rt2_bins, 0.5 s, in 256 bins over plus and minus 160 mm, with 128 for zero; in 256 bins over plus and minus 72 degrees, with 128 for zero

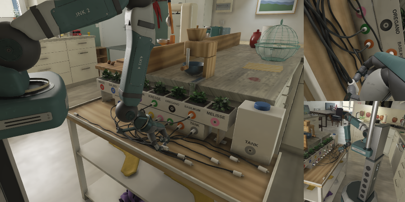R 468 -18 32, 25 -41 -88, 85 53 -1, 2, tips 19 35 108, 18 59 108, 6 43 67. Base. Camera 143 -571 504, 40 83 -39, 90 -44 -1

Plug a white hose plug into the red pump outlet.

0 128 130 138 127 129 129 255 128 128 127 128 128 128 128 129 125 128 128 128
